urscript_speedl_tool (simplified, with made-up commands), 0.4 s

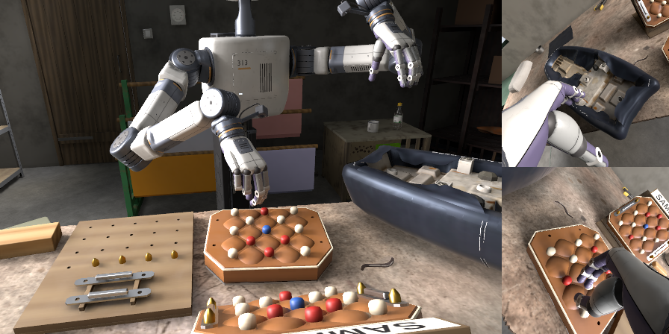R -4 353 722, 0 100 0, 53 0 -85, 15, tips 15 32 124, 24 62 125, 6 61 126, -10 40 66, -21 39 60. L 343 125 912, 0 100 0, -38 0 92, 96, tips 15 12 123, 21 -106 124, 4 -106 125, -13 -107 122, -28 -104 102. Base. Camera 436, -1 36 93, 100 2 0

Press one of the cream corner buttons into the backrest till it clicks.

right: speedl(in_tool([0.155, 0.094, 0.010, 0.00, 0.00, 0.00]), a=5)
right: rq_move(251)
right: set_thumb([0.000, 0.011, 0.000])
right: set_index([0.000, -0.013, 0.000])
right: set_middle([0.000, -0.016, 0.000])
right: set_ring([0.000, 0.000, 0.000])
right: set_little([0.000, 0.000, 0.000])
left: speedl(in_tool([0.000, 0.000, 0.000, 0.00, 0.00, 0.00]), a=5)
left: rq_move(0)
left: set_thumb([0.000, 0.000, 0.000])
left: set_index([0.000, 0.000, 0.000])
left: set_middle([0.000, 0.000, 0.000])
left: set_ring([0.000, 0.000, 0.000])
left: set_little([0.000, 0.000, 0.000])
set_base([0.000, 0.000, 0.000])
